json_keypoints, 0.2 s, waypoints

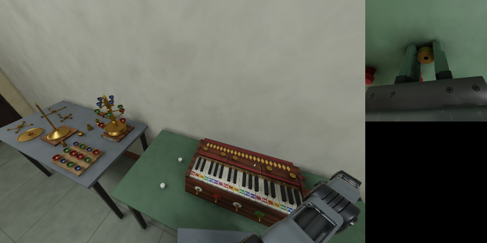R 370 -549 16, 0 -1 -100, -100 8 0, 24. Base. Camera 26 170 792, 78 4 -62, 5 -100 0
{"arm": {"points": [370.2, -547.6, 136.3, 392.1, -551.0, 16.3, 348.5, -547.4, 16.3]}, "base": [0.0, 0.0, 0.000]}

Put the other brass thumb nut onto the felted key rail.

{"arm": {"points": [370.2, -547.6, 136.7, 380.3, -550.1, 16.7, 360.2, -548.4, 16.7]}}
